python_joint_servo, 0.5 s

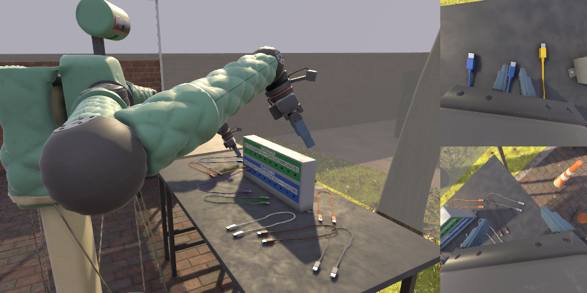R joints 97 91 -81 135 -105 88 -117, 571 -502 402, 47 -17 -87, -35 -94 0, 110. L joints 67 73 -90 110 -120 44 -150, 745 443 50, 49 -16 -86, -31 -95 0, 24. Torso joints 718. Base. Camera 151 -1140 590, 28 92 -28, 96 -29 -2
right.servo_j([1.695, 1.589, -1.406, 2.354, -1.840, 1.541, -2.037])
right.gripper.move(0.110)
left.servo_j([1.177, 1.273, -1.570, 1.920, -2.088, 0.764, -2.620])
left.gripper.move(0.024)
torso.move(0.718)
base.move(0.000, 0.000, 0.000)

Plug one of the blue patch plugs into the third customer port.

left.servo_j([1.138, 1.254, -1.579, 1.892, -2.133, 0.732, -2.601])
